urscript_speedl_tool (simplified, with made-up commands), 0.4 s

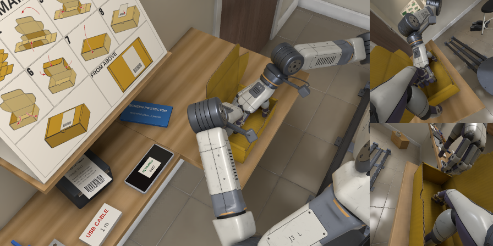R 193 974 756, -3 100 -1, -85 -3 -53, 96, tips 16 -10 123, 21 103 125, 4 104 125, -13 104 121, -27 101 104. L 114 888 640, 1 100 2, -52 2 -85, 60, tips 15 -9 124, 21 -84 126, 4 -84 125, -12 -84 122, -27 -87 109. Base. Camera 1809, 0 79 61, 100 0 0

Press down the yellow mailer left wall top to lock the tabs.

right: speedl(in_tool([0.000, 0.000, 0.000, 0.00, 0.00, 0.00]), a=5)
right: rq_move(35)
right: set_thumb([0.000, 0.000, 0.000])
right: set_index([0.000, 0.000, 0.000])
right: set_middle([0.000, 0.000, 0.000])
right: set_ring([0.000, 0.000, 0.000])
right: set_little([0.000, 0.000, 0.000])
left: speedl(in_tool([0.002, 0.057, 0.035, -0.32, 0.02, 0.00]), a=5)
left: rq_move(95)
left: set_thumb([0.000, 0.000, 0.000])
left: set_index([0.000, 0.000, 0.000])
left: set_middle([0.000, 0.000, 0.000])
left: set_ring([0.000, 0.000, 0.000])
left: set_little([0.000, 0.000, 0.000])
set_base([0.000, 0.000, 0.000])
